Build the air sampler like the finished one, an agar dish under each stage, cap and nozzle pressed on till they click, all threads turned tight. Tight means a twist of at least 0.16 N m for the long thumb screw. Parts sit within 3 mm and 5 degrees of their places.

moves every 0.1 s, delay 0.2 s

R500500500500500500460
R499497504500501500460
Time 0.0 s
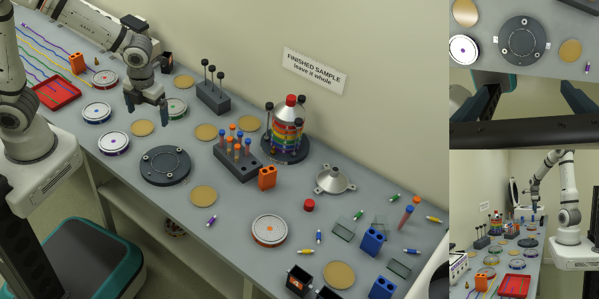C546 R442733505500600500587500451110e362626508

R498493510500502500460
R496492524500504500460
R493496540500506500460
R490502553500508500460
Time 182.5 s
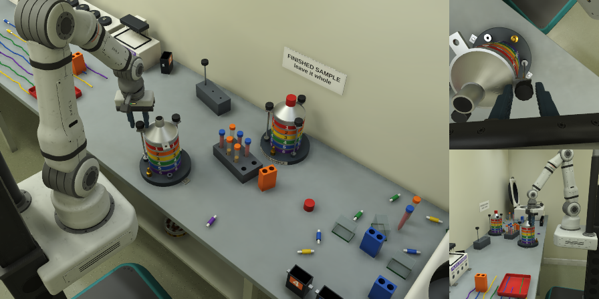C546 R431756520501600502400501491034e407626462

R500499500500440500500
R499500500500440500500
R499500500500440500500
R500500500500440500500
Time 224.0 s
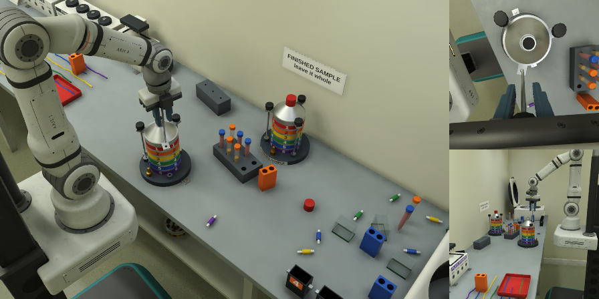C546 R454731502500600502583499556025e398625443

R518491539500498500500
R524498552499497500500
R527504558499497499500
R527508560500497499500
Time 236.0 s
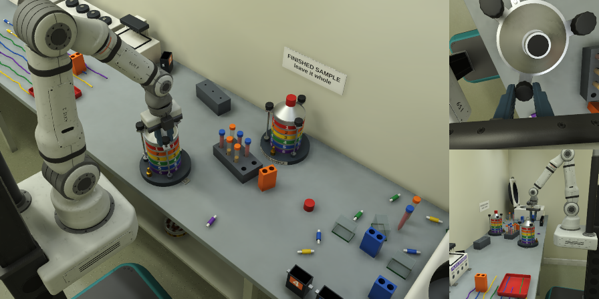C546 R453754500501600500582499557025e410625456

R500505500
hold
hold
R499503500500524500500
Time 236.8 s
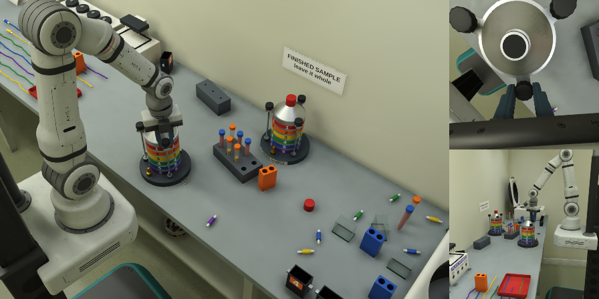C546 R453756500501600499600499508025e411626457

R500502500500562500500
R500502501501561501500
R500502501501561501500
R500501501501562500500
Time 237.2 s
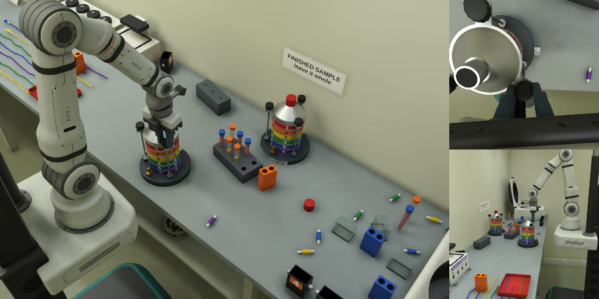C546 R453756500500600499571499430025e411626457

R500501501500562500500
R500501501501561501500
R500501501501561501500
R500501501501562500500
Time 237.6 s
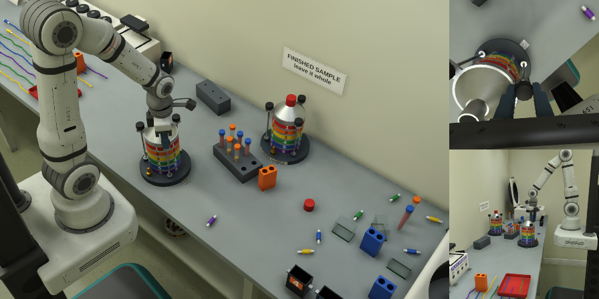C546 R453756500499600499494499400025e412626458

R501501501501562500500
R501501501501562500500
R501500500501562500500
R501500500501561500500
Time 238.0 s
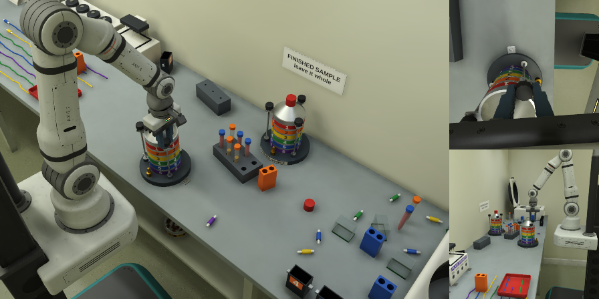C546 R453756500499600500420499440025e412626457

R501500500501561500500
R501500500500561500500
R501500500500557500500
R501500500500537500500
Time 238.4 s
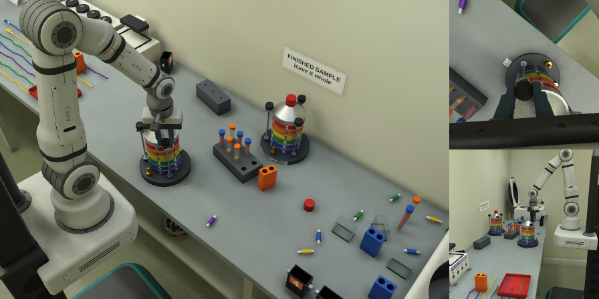C546 R453756500500600501402500522025e411626457

R500500500500515500500
hold
hold
R500500500500500500510
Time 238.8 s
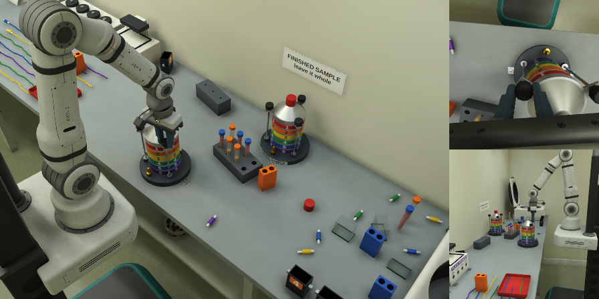C546 R453756500500600501415500552025e411626457

R500500500500500500509
hold
hold
R500500500500496500500
R500498500500477500500
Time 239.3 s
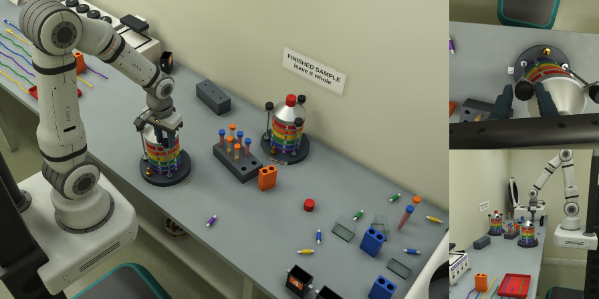C546 R453756500500600501415500552034e411626457

R500497499500456500500
R500497499500444500500
R500499500500441500500
R500500500500440500500
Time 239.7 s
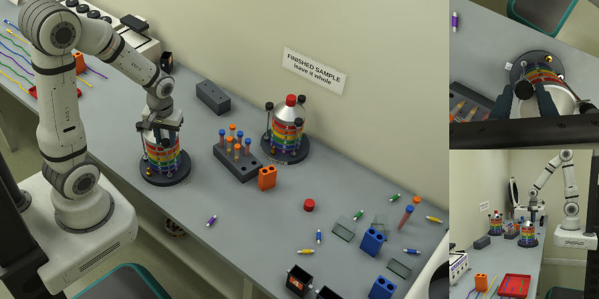C546 R453755500500600501400500504034e411626457

R500500500500441500500
R500500500500441500500
R500500500500441500500
R500500500500441499500
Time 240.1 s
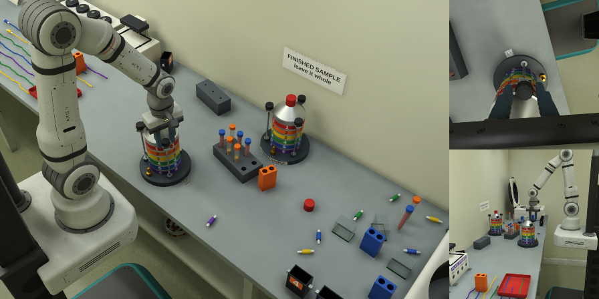C546 R453755500499600500430499428034e411626457

R500500500500441499500
R499500500500440500500
R500500500499441500500
R500500500500441500500
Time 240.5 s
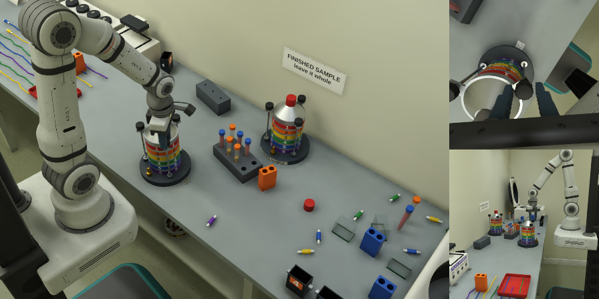C546 R453755500500600500506500400034e411626457

R500500499500441500500
R500500499500441499500
R501500500500441499500
R500499500500441500500
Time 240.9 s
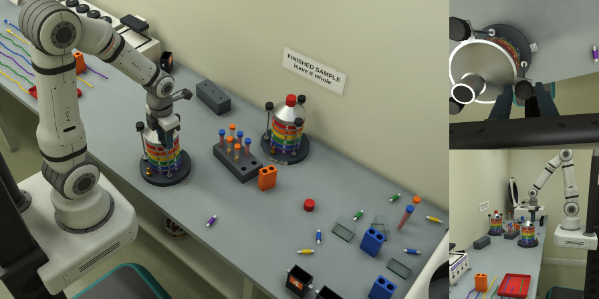C546 R453755500500600499578499438034e411626457

R500500500500441500500
R500500500500441499500
R500500500500440499500
R500499500500440499500
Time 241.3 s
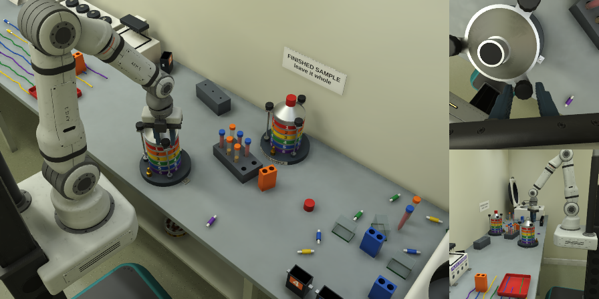C546 R453755500501600500599499516034e411626457

R500500500499441500500
R500500500499441500500
R500500501500441500500
R500500500501441499500
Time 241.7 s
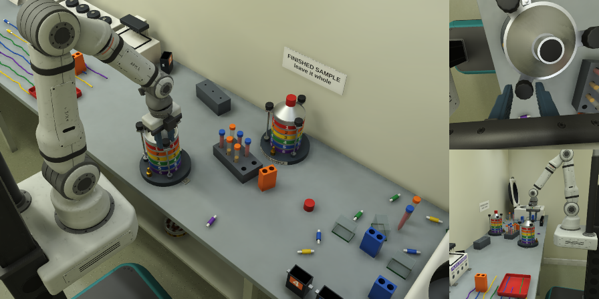C546 R453755500501600500554500584034e411626457

R500500500500441499500
R500500500500441499500
R500500500500444500484
R500500499500464500500
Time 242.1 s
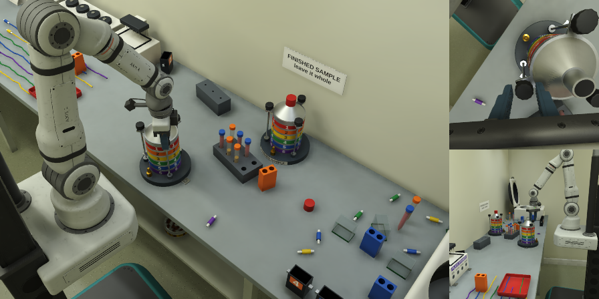C546 R453755500501600501474499597034e410626456

R500500500500485500500
R500500500
R500500500500504500500
R500500500500524500500
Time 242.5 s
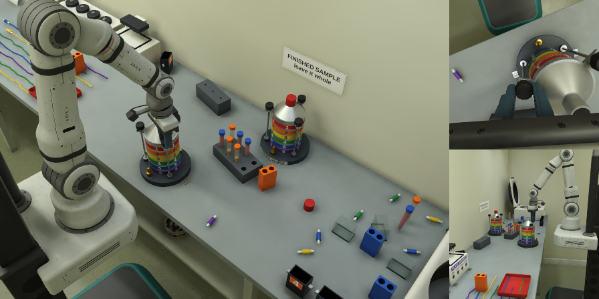C546 R453755500500600501445499583025e411626456

R500500500500545500490
R500500500500557500500
R500500500500559501500
R500500500500559501500
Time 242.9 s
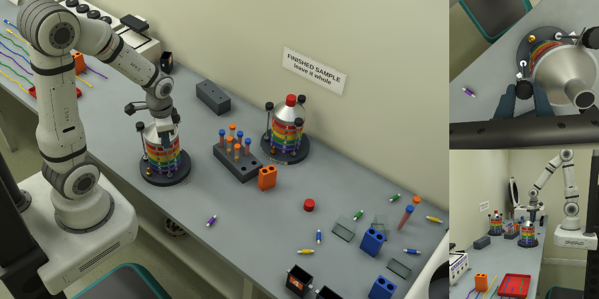C546 R453755500501600501483499599025e410626456

R500500500500559501500
R500500500500560500500
R500500500500560500500
R500500500501560501500
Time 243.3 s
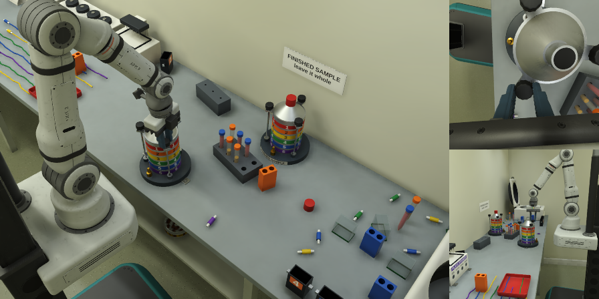C546 R453755500501600500570499572025e411626457

R500500500501559501500
R500500500500559500500
R500500500500559500500
R500500500500560501500
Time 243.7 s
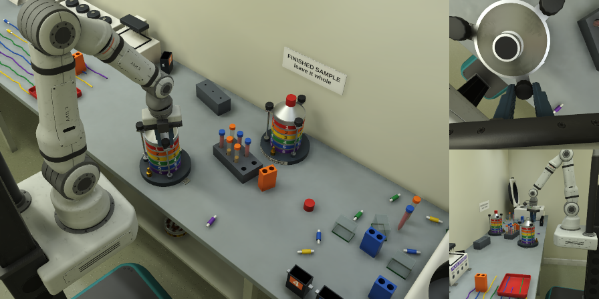C546 R453755500501600499600499497025e411626457

R500500500500560501500
R500500500501560500500
R500500500501559500500
R500500500501559500500
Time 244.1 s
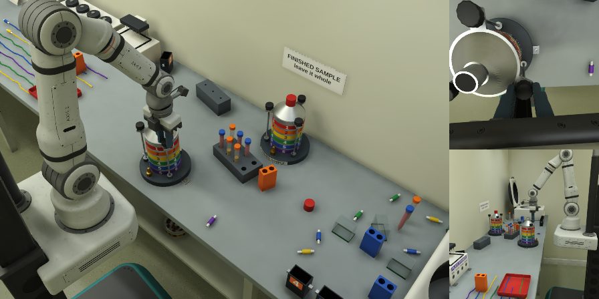C546 R453755500500600499564499423025e411626457

R501500500500560501500
R501500500501560501500
R501500500501560500500
R501500500500559500500
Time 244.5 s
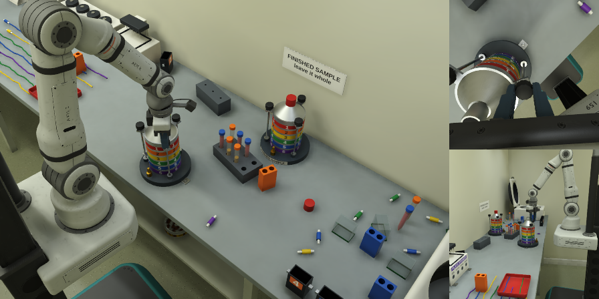C546 R453756500499600499486499401025e411626457

R500500500500559500500
R500500500500559500500
R500500500500560500500
R500500500500560500500
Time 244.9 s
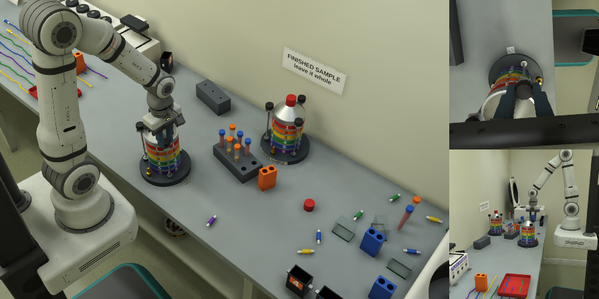C546 R453756500499600500417499444025e411626457

R500500500501560500500
R500500500501559500500
R500500500500555500500
R500500500500536500500
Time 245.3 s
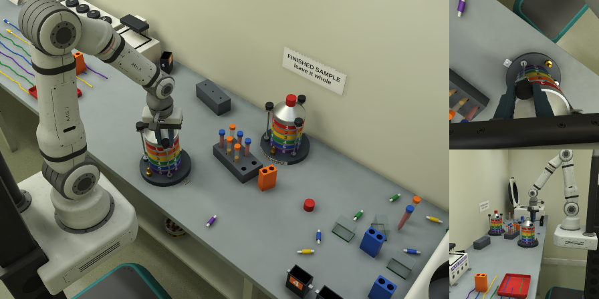C546 R453756500500600501403500524025e411626457

R500500500500515500500
hold
hold
R500500500500500500510
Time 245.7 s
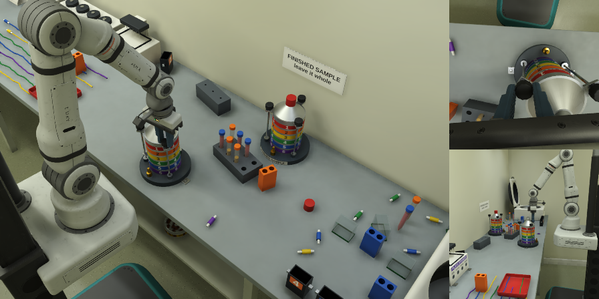C546 R453756500500600501416500554025e411626457

R500500500500500500509
hold
hold
R500500500500496500500
R500499500500477500500
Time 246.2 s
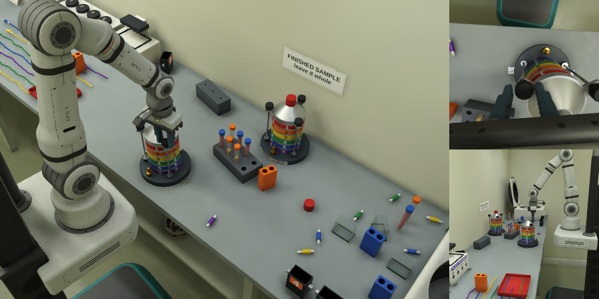C546 R453756500500600501416500554034e411626457

R500499499500456500500
R500499499500443500500
R500499500500441500500
R500499500500440500500
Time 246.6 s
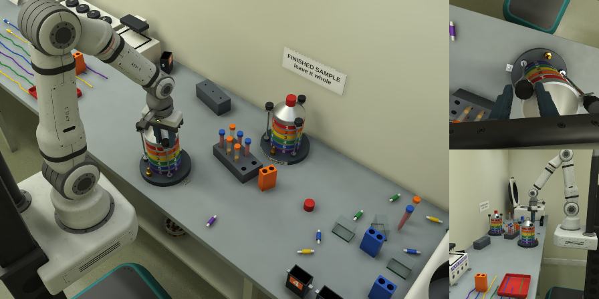C546 R453755500500600501401500516034e411626456

R500500500500440500500
R500500500500441499500
R500500500500441499500
R500500500500440500500
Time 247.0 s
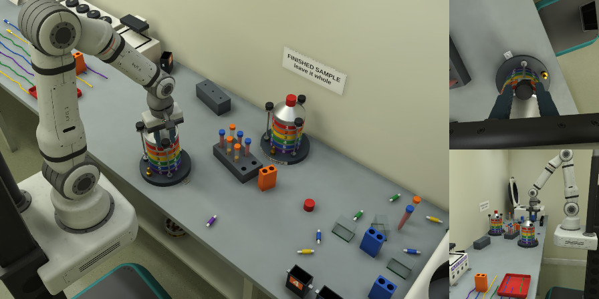C546 R453755500499600500422499437034e411626457

R500500500499440500500
R500500500500441500500
R500500500500441499500
R500500499500441499500
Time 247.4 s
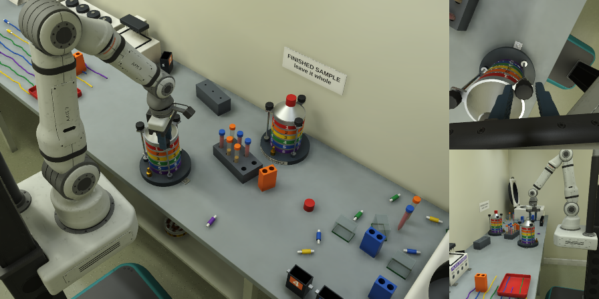C546 R453755500499600499495499400034e411626457

R500499500500440500500
R500499500499440500500
R500500500500441499500
R500500500500441499500
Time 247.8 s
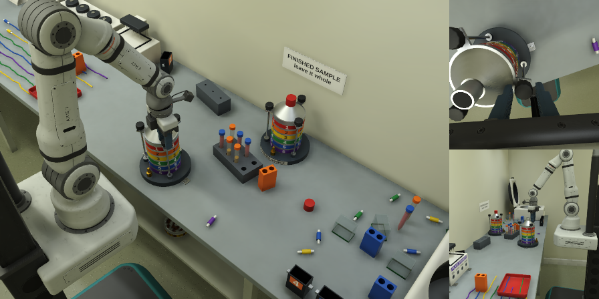C546 R453755500500600499571500429034e411626457

R500500500500441500500
R501500500499440500500
R500500500500441500500
R500500500500441499500
